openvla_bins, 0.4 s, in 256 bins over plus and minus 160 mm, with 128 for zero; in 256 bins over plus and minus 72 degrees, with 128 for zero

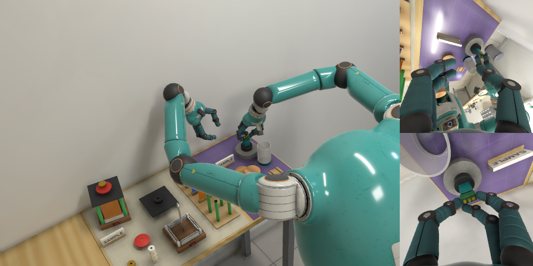R 188 8 1685, -16 57 81, -96 12 -27, 10, tips 0 -16 144, 12 25 147, -12 -2 143. L 53 -12 1590, 61 53 59, 42 -85 32, 38, tips 0 28 146, 12 -27 146, -12 -27 147. Base. Camera 1161, -11 -78 -62

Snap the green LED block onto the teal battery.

129 126 123 129 126 126 93 128 113 129 128 141 128 128 156 130 128 128 128 128 128 128 76 128 128 128 128 128 128 128 128 128 128 128 128
